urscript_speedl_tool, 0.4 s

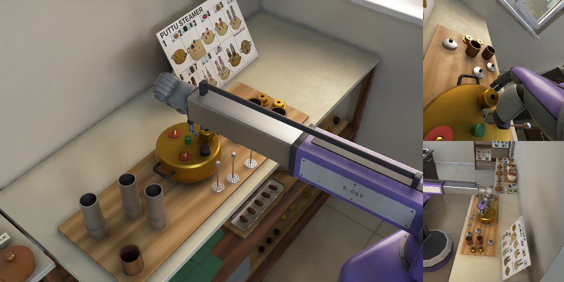R -25 1019 1058, 0 100 -1, 97 0 25, 53, tips 15 14 122, 23 81 123, 6 82 123, -9 31 77, -18 32 68. Base. Camera 1148, -1 71 70, 100 1 0

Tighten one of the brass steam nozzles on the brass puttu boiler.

speedl(in_tool([-0.002, 0.001, -0.001, -0.01, -0.01, -1.97]), a=5)
rq_move(108)
set_thumb([0.000, 0.000, 0.000])
set_index([0.000, 0.000, 0.000])
set_middle([0.000, 0.000, 0.000])
set_ring([0.000, 0.000, 0.000])
set_little([-0.001, 0.003, 0.006])
set_base([0.000, 0.000, 0.000])
